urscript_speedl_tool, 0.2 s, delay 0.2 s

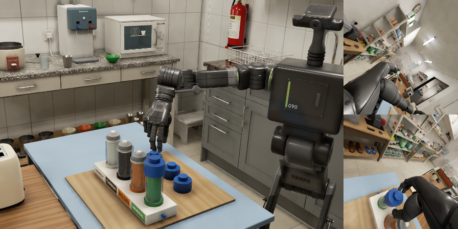R -13 532 1151, 0 100 0, -31 0 -95, 54, tips 14 12 124, 24 80 126, 6 81 125, -10 41 61, -22 39 56. L 496 374 957, -96 -16 22, 21 5 98, 96, tips 15 12 123, 21 -106 124, 4 -106 125, -13 -107 122, -28 -104 102. Base. Camera 1610, 1 35 94, 100 -4 0

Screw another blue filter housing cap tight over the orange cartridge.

speedl(in_tool([0.024, -0.210, 0.076, 0.00, -0.01, 0.50]), a=5) # right
rq_move(112) # right
set_thumb([0.000, 0.000, 0.000]) # right
set_index([0.000, 0.000, 0.000]) # right
set_middle([0.005, 0.002, 0.000]) # right
set_ring([0.000, 0.000, 0.000]) # right
set_little([0.001, -0.002, 0.007]) # right
speedl(in_tool([0.001, 0.002, 0.003, 0.00, 0.00, 0.00]), a=5) # left
rq_move(0) # left
set_thumb([0.000, 0.000, 0.000]) # left
set_index([0.000, 0.000, 0.000]) # left
set_middle([0.000, 0.000, 0.000]) # left
set_ring([0.000, 0.000, 0.000]) # left
set_little([0.000, 0.000, 0.000]) # left
set_base([0.000, 0.000, 0.00])
